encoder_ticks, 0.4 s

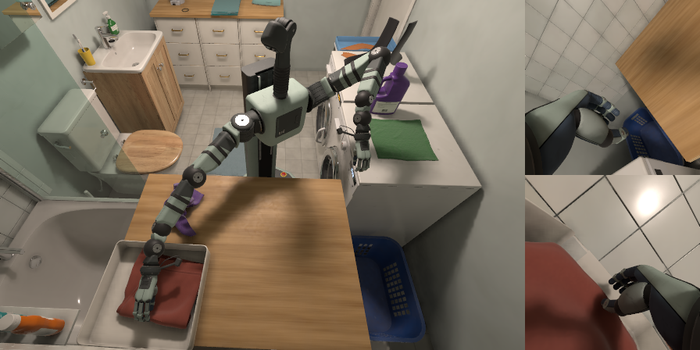R joints 81 73 49 25 -17 -12 -50, 481 -825 877, 48 -34 -81, 66 -46 59, 29, tips 9 31 104, 18 73 106, 3 73 105, -11 74 102. L joints 149 43 46 131 38 6 -33, 462 120 984, 13 -7 -99, -87 46 -15, 23, tips 13 -21 104, 17 -57 105, 3 -57 105, -11 -57 102. Torso joints 641. Base. Camera 784 -570 1821, -49 32 -81, 55 84 0
2966,2884,2610,2333,1854,1915,1484,29,9,31,104,18,73,106,3,73,105,-11,74,102,3749,2537,2576,3533,2479,2113,1671,23,13,-21,104,17,-57,105,3,-57,105,-11,-57,102,641,0,0,2048

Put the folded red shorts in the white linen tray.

3321,2951,2476,2475,2035,1909,1296,29,10,31,104,18,73,106,4,73,105,-11,73,102,3749,2538,2576,3534,2479,2113,1671,23,13,-20,104,17,-58,105,3,-58,105,-11,-57,102,641,0,0,2048
